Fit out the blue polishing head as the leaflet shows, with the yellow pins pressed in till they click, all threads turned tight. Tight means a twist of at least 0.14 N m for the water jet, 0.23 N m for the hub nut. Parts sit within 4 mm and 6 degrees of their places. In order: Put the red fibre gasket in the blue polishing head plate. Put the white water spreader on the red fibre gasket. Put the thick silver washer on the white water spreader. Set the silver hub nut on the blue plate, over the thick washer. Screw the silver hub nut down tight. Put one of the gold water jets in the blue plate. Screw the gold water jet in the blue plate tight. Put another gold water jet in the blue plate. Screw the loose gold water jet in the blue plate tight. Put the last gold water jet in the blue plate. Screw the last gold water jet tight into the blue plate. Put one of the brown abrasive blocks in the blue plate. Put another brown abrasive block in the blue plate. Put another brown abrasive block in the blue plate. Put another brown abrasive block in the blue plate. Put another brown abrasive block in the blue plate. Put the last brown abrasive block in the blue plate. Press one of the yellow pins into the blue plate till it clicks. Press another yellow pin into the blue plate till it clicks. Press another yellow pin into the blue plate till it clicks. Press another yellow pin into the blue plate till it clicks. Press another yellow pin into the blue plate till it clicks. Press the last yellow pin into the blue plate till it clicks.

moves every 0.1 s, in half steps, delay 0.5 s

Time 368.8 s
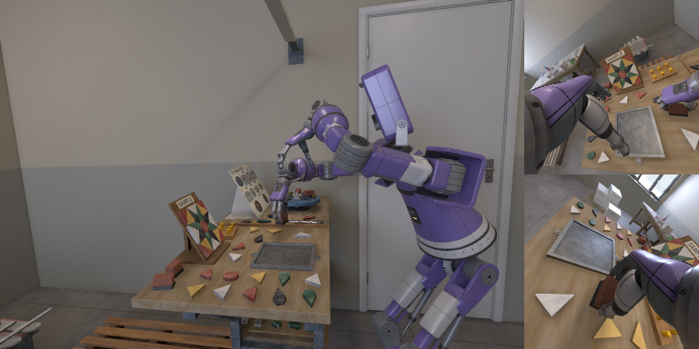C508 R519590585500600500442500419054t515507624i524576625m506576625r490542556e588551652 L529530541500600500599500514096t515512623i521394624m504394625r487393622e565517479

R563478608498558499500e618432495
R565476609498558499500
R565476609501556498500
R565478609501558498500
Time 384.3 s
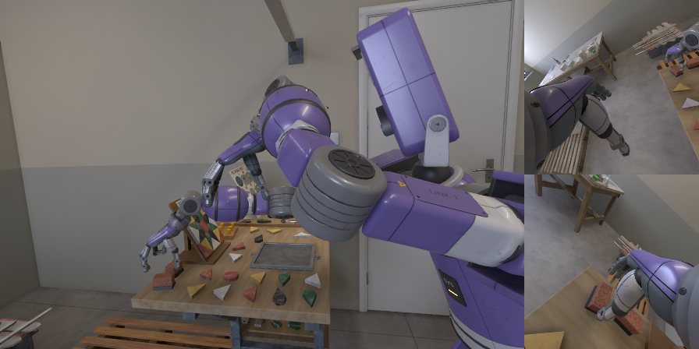C508 R415600480500600500400500496078t515500624i524593625m506593625r490540566e514555488 L485530408500600500599500515096t515512623i521394624m504394625r487393622e522517346

R500506500
hold
hold
Rt500505500i500496500m500497500
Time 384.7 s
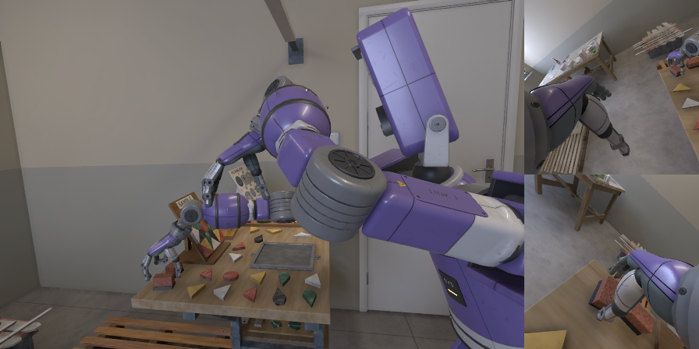C508 R415607480500600500400500496078t515500624i524593625m506593625r490540566e514558487 L485530408500600500599500515096t515512623i521394624m504394625r487393622e522517346

Rt500508500i500494500m500494500
Ri500494500
Rt500506500i500494500m500495500
Rt500506500i500494500m500495500
Rt500506500i500494500m500495500
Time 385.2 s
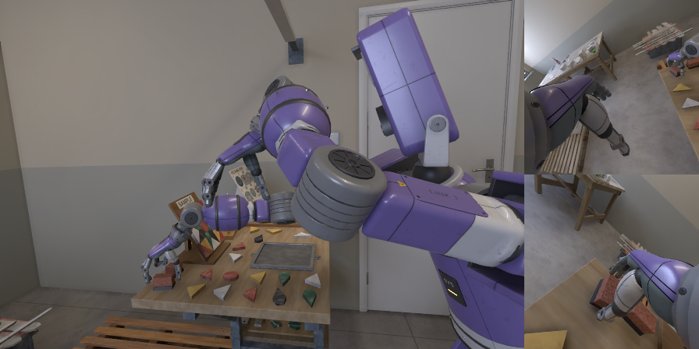C508 R415608480500600500400500496076t515501624i524592625m506593625r490540566e514558487 L485530408500600500599500515096t515512623i521394624m504394625r487393622e522517346

Rt500500501i500495500m500495500
Ri500499500m500496500
Rt500502500m500500501
Rt501512499i500497500m500499500r500500499
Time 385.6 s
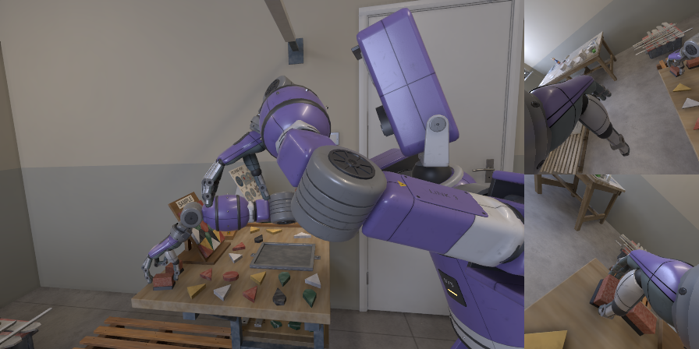C508 R415608480500600500400500496060t515510624i524584625m506585625r490540566e514558487 L485530408500600500599500515096t515512623i521394624m504394625r487393622e522517346

Rt501520498i499492500m500494499r500500497
Rt501523497i499489499m500490498
Ri499488499r500500497
Rt502522496i499486498m500489497r500500497
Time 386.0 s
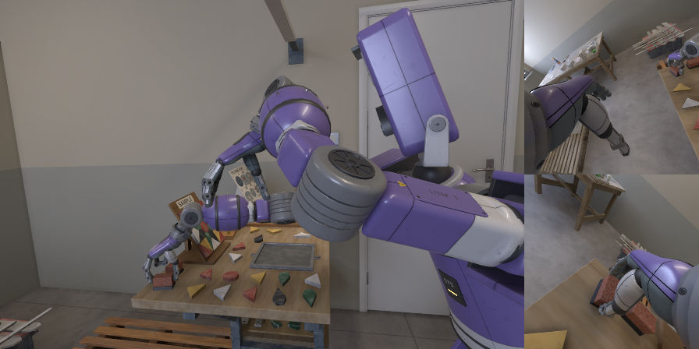C508 R415608480500600500400500496057t515509625i524582625m506582625r490540566e514558487 L485530408500600500599500515096t515512623i521394624m504394625r487393622e522517346

Rm500489498
Ri499487499r500500497
hold
R501496498i499488499r500501497
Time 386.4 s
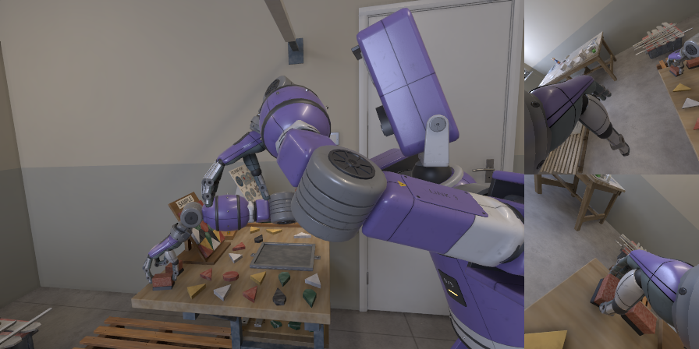C508 R415608480500600500400500496054t515513624i524581625m506582625r490540563e514558487 L485530408500600500599500515096t515512623i521394624m504394625r487393622e522517346

R501474498e500482510
R500450500
R504426501r500501498
R517418500500498500500
R542414500500492500500
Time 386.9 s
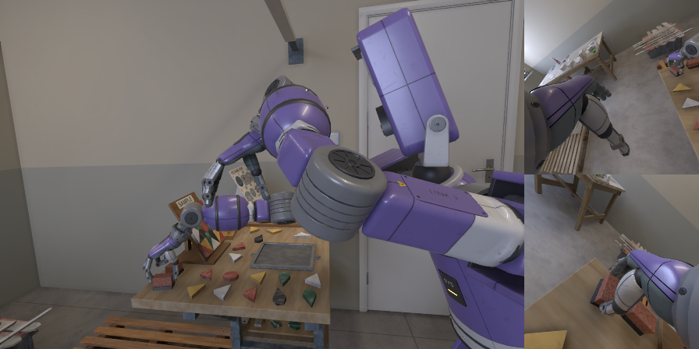C508 R416608480500600500400500496054t515513624i524581626m506581625r490540559e514558487 L485530408500600500599500515096t515512623i521394624m504394625r487393622e522517346

R567412498500486500500
R584416498501482498500
R590416497501482498500
R587418498498482499500
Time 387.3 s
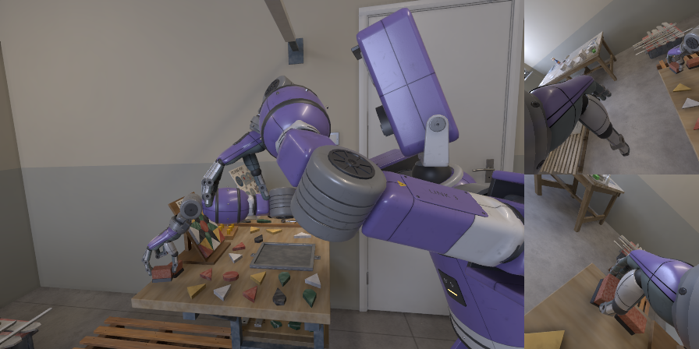C508 R416597480500600500400500496054t515513624i524581626m506581625r490542556e515553491 L485530408500600500599500515096t515512623i521394624m504394625r487393622e522517346

R587418498498482499500
R587418498498482499500e548468543
R587418498500482497500e547466538
R587416498500482497500
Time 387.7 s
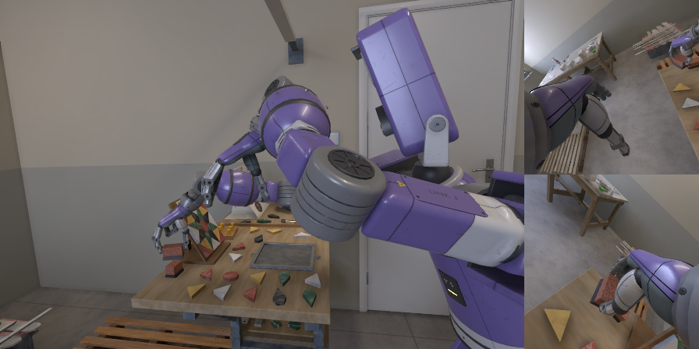C508 R430579480499600501401500486054t515513624i524581626m506581625r490542556e525549506 L485530408500600500599500515096t515512623i521394624m504394625r487393622e522517346

R590414497498480499500
R590416497498480499500
R587418498500482497500
R577424498500484497500
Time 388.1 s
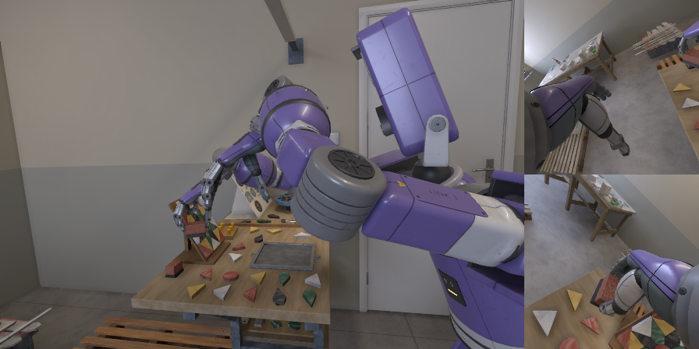C508 R449562479499600501403499474054t515513624i524581626m506581625r490542556e535543515 L485530408500600500599500515096t515512623i521394624m504394625r487393622e522517346

R566436497498486499500
R550452499498488499500
R534468500498492499500
R517482500
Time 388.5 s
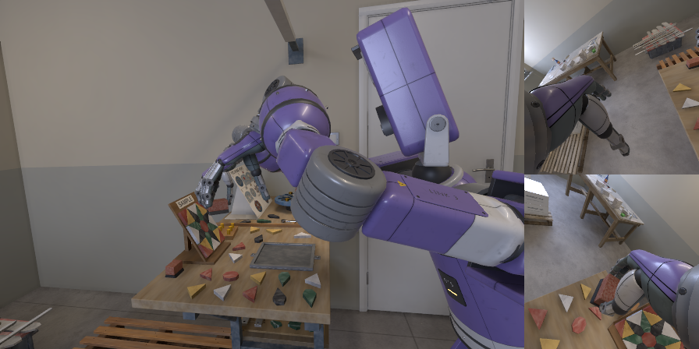C508 R467545479499600501408499461054t515513624i524581626m506581625r490542556e543538520 L485530408500600500599500515096t515512623i521394624m504394625r487393622e522517346

hold
hold
hold
R500498500 B500499500
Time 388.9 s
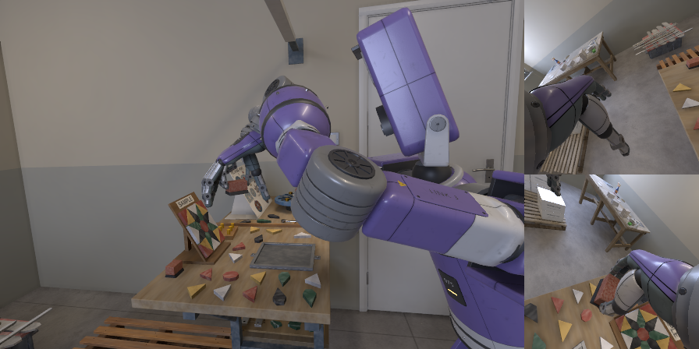C508 R480533479499600500412500453054t515513624i524581626m506581625r490542556e545535521 L485530408500600500599500515096t515512623i521394624m504394625r487393622e522517346

B499497500
B498494499
B498491499
B497487498
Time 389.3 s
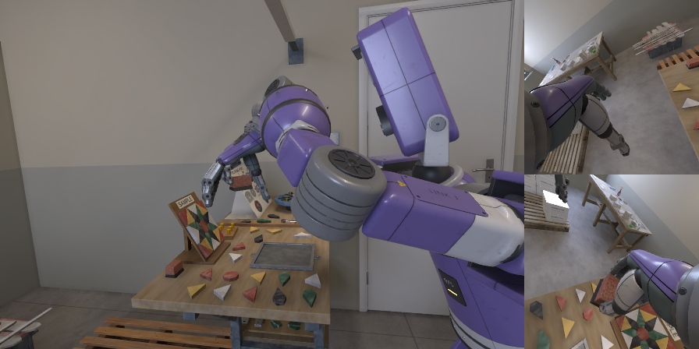C508 R481532479500600500412500452054t515513624i524581626m506581625r490542556e545535521 L485530408500600500599500515096t515512623i521394624m504394625r487393622e522517346

B496484498
B495482498
B494479498
B494476497
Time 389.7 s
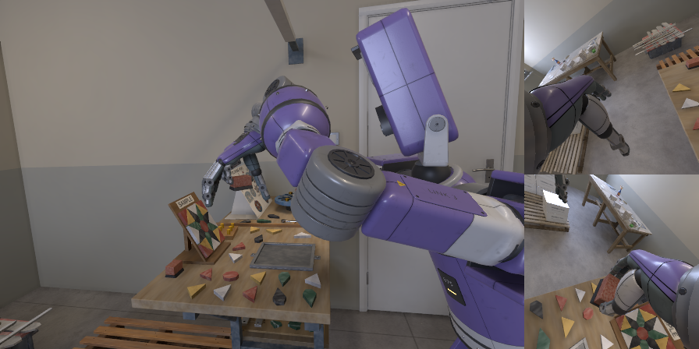C508 R481532480500600500412500452054t515513624i524581626m506581625r490542556e546535524 L485530410500600500599500515096t515512623i521394624m504394625r487393622e522517348

B493473497
B493471496
B492469496
B491467496
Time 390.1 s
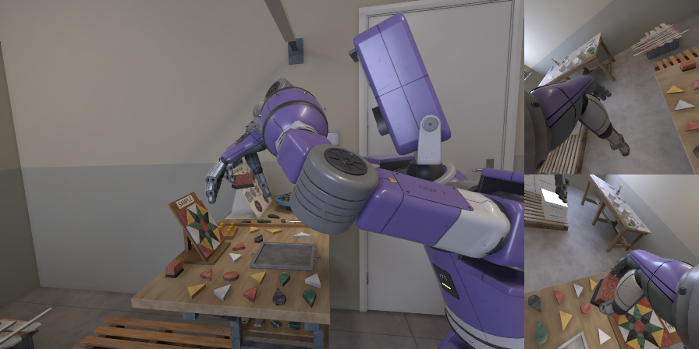C508 R482532488500600500412500453054t515513624i524581626m506581625r490542556e547535532 L486530418500600500599500515096t515512623i521394624m504394625r487393622e522517356

B491465496
B490462496
B490462496
B490461495
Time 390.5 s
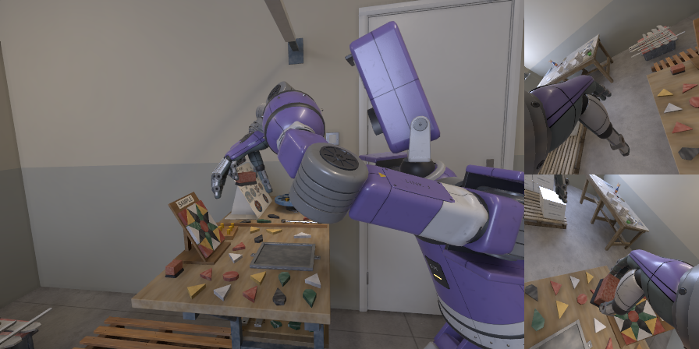C508 R484532501500600500411500454054t515513624i524581626m506581625r490542556e550535545 L487530431500600500599500514096t515512623i521394624m504394625r487393622e523517370

B490461495
B489460495
B489460495
B489459495
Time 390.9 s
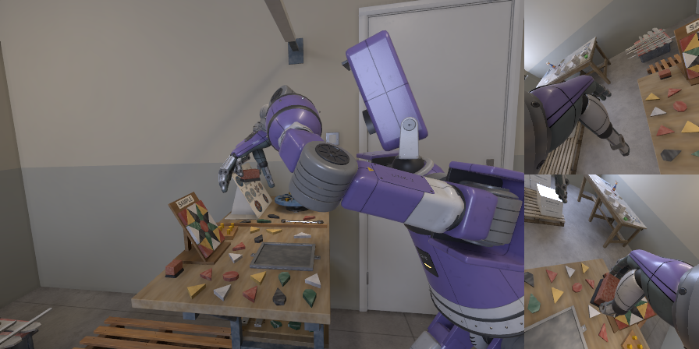C508 R487532518500600500411500455054t515513624i524581626m506581625r490542556e553535561 L489530448500600500599500512096t515512623i521394624m504394625r487393622e524517387

B490460495
B490459496
B490460496
B489461495
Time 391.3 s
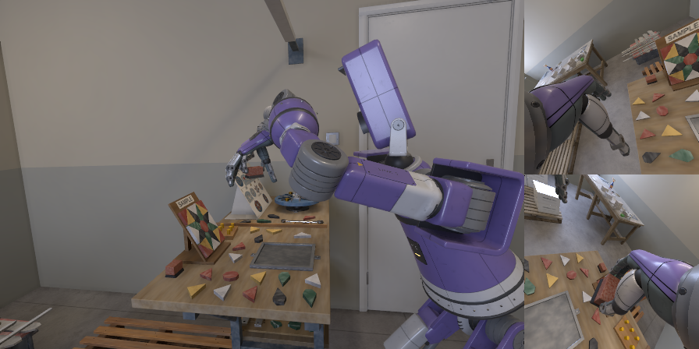C508 R491532537500600500410500456054t515513624i524581626m506581625r490542556e557535579 L492530467500600500599500511096t515512623i521394624m504394625r487393622e526517405

B490462495
B490464496
B491466496
B492467496
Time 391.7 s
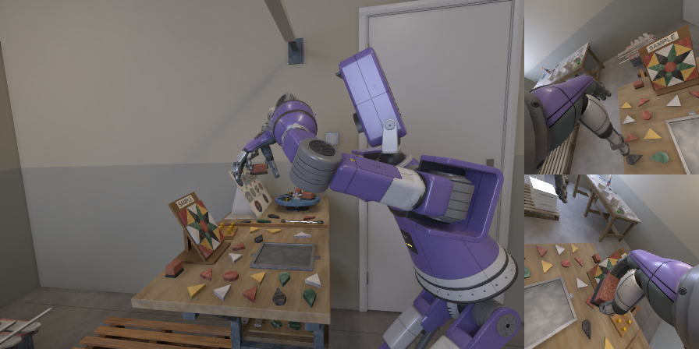C508 R494532556500600500410500457054t515513624i524581626m506581625r490542556e561535597 L494530486500600500600500510096t515512623i521394624m504394625r487393622e527517424

B493470496
B493472497
Rt503523497m499489498r500501500 B493474497
B494477497
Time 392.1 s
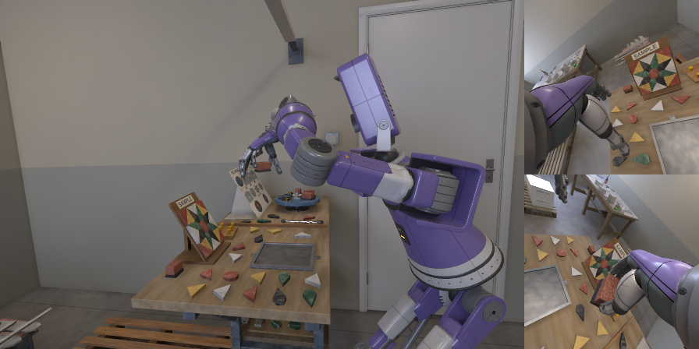C508 R498532574500600500409500459054t515513624i524581626m506581625r490542556e566535614 L497530503500600500600500508096t515512623i521394624m504394625r487393622e530517440

B494480497
B495483498
B496486499
B497489499
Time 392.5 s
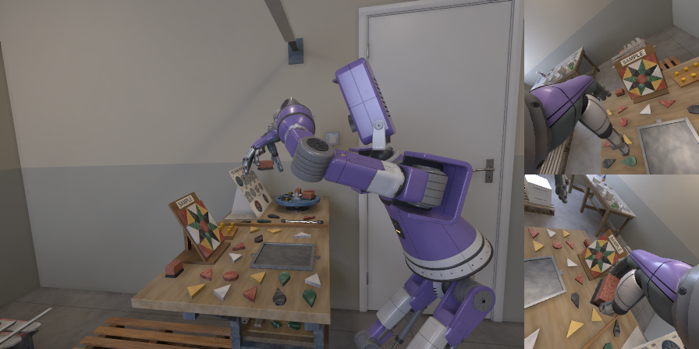C508 R501532588500600500409500460054t515513624i524581626m506581625r490542556e569535627 L499530517500600500600500507096t515512623i521394624m504394625r487393622e531517454

B498492499
B499495499
Rt501523496
B500498500
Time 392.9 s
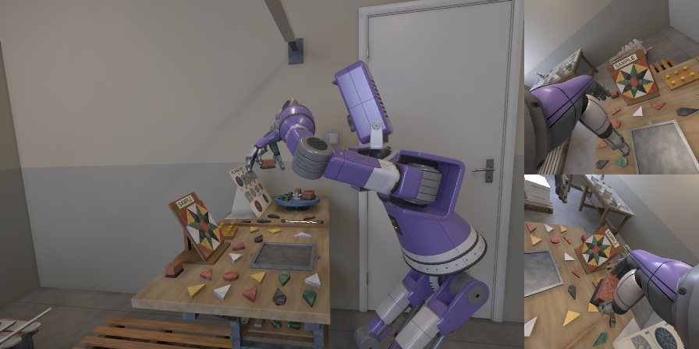C508 R503532597500600500408500460054t516512625i524581626m506581625r490543556e571535634 L501530526500600500600500507096t515512623i521394624m504394625r487393622e532517462

B499495500
B499492499
B498489498
B498485498
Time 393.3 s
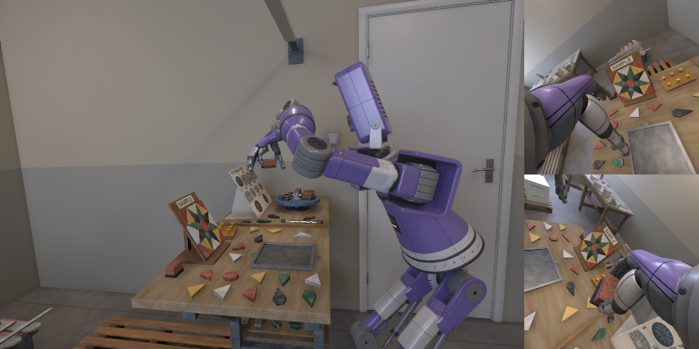C508 R504532601500600500408500460054t516512625i524581626m506581625r490543556e572535637 L502530530500600500600500506096t515512623i521394624m504394625r487393622e533517464

Rt500523496 B497482498
B497480498
B496477497
B496475497
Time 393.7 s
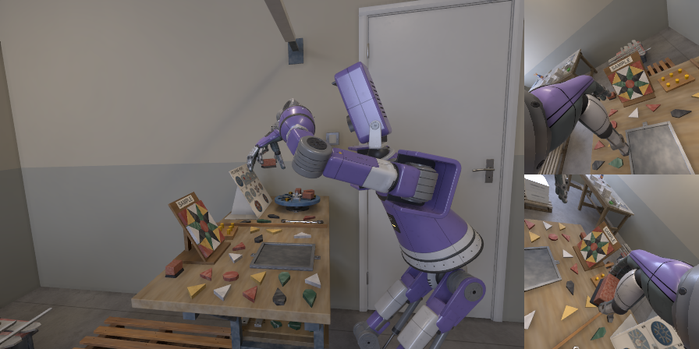C508 R504532603500600500408500461054t516512625i524581626m506581625r490543556e572535640 L502530532500600500600500506096t515512623i521394624m504394625r487393622e533517467

B496472497
B495470497
B495468496
B494466496
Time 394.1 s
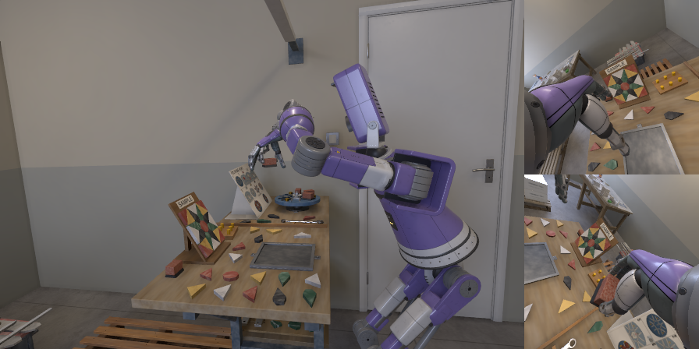C508 R506532611500600500408500461054t515513625i524581626m506581625r490543556e574535649 L503530540500600500600500506096t515512623i521394624m504394625r487393622e533517476

B494464496
B494463496
B494462495
B494461495
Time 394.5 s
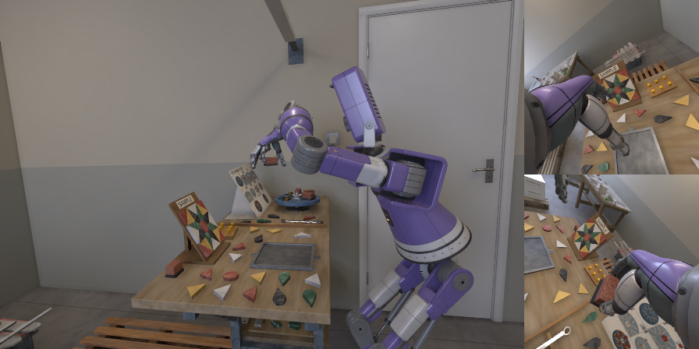C508 R508532624500600500408500462054t515513625i524581626m506581625r490543556e576535661 L504530553500600500600500505096t515512623i521394624m504394625r487393622e534517490

B493459495
B493459495
B493459495
B494459495
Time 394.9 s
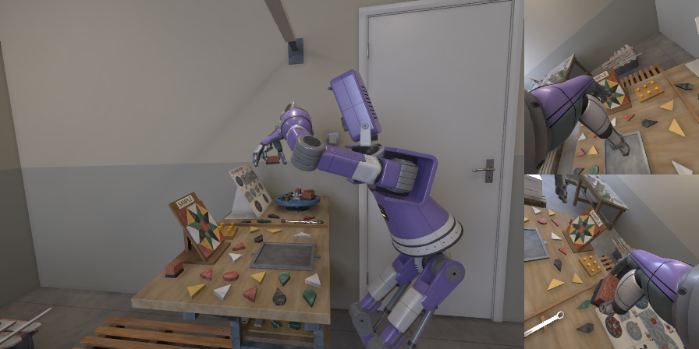C508 R511532641500600500407500463054t515513625i524581626m506581625r490543556e580535678 L506530571500600500600500503096t515512623i521394624m504394625r487393622e535517506

B493459495
B493460495
B493460495
B494461496
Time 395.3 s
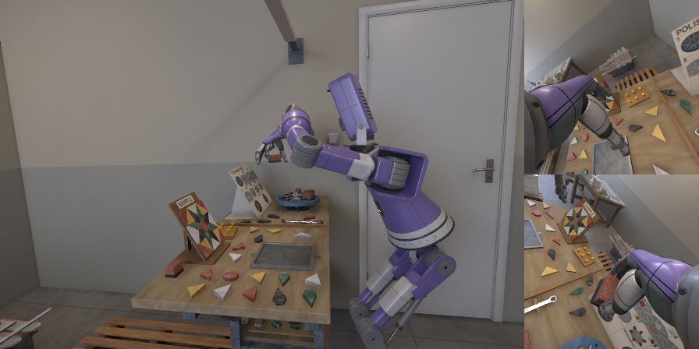C508 R514532660500600500406500465054t515513625i524581626m506581625r490543556e584535695 L509530589500600500600500502096t515512623i521394624m504394625r487393622e537517525

B494463496
B495464496
B495465496
B495467496
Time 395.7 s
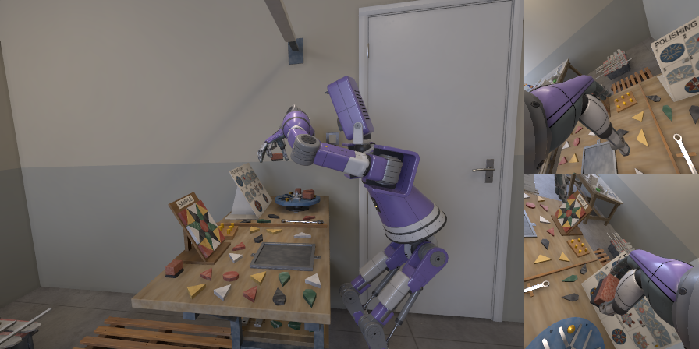C508 R518532679500600500406500466054t515513625i524581626m506581625r490543556e588535713 L512530608500600500600500500096t515512623i521394624m504394625r487393622e539517543

B495470496
B495472496
B495473497
B496475497
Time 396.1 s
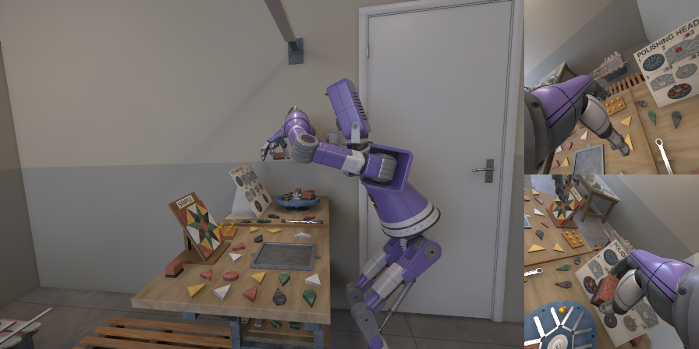C508 R521532696500600500406500467054t515513625i524581626m506581625r490543556e592535729 L514530625500600500600500499096t515512623i521394624m504394625r487393622e540517560

B497478498
B497482498
B497485498
B498488498
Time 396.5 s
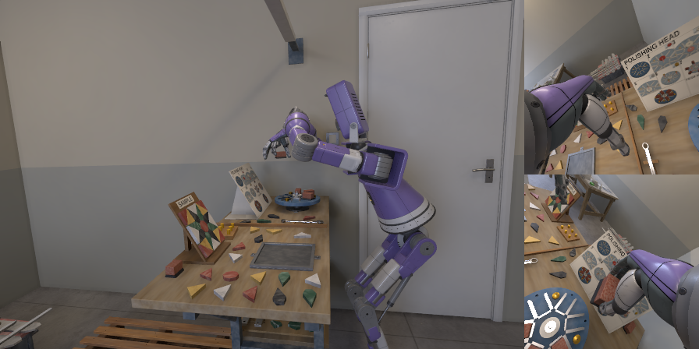C508 R525532709500600500405500468054t515513625i524581626m506581625r490543556e596535742 L517530639500600500600500498096t515512623i521394624m504394625r487393622e542517573

B499490499
B499493499
hold
hold
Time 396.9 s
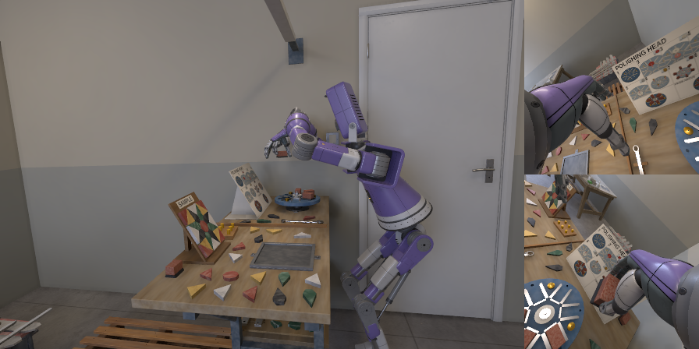C508 R527532719500600500405500469054t515513625i524581626m506581625r490543556e598535750 L518530649500600500600500497096t515512623i521394624m504394625r487393622e543517582

hold
hold
hold
hold
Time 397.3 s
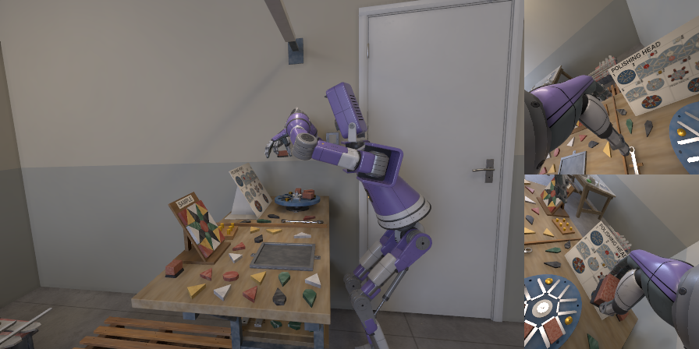C508 R528532723500600500405500469054t515513625i524581626m506581625r490543556e599535753 L519530653500600500600500497096t515512623i521394624m504394625r487393622e544517585

hold
R501502496500498500500 L501502496
R504516476500488500500 L502510472500494500500e502492470
R507536451500476500500 L506520443500488500500e506482436
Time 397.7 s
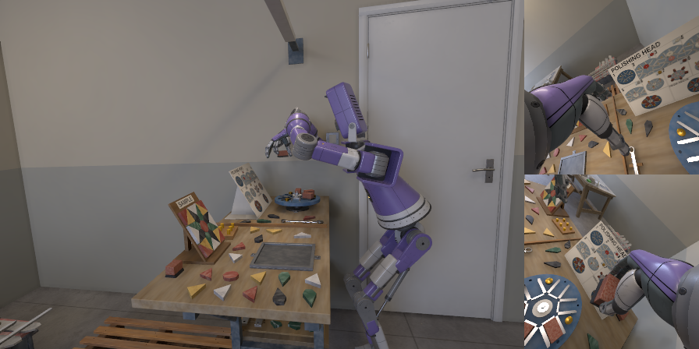C508 R528532723500600500405500469054t515513625i524581626m506581625r490543556e599535753 L519530653500600500600500497096t515512623i521394624m504394625r487393622e544517585

R513556423500462500500 L507530410500482500500e516472401
R516570404500452500500 L509540386500478500500e531464380
R518578395501448498500 L510546375498476499500e545462370
R518578395500448500500 L512544376500476497500e558462379
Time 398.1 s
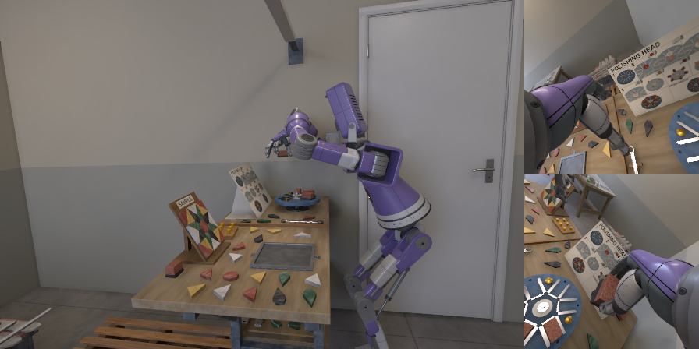C508 R528532722500600500405500468054t515513625i524581626m506581625r490543556e599535753 L519531652500600500600500497096t515512623i521394624m504394625r487393622e544516583

R517580392498446499500 L511544373501474498500e561478386
R518580395498446499500 L512546376500474500500e552512395
R516578394498446499500 L512544376498476499500e548534404
R517580397500446500500 L510546375498476499500e553544408
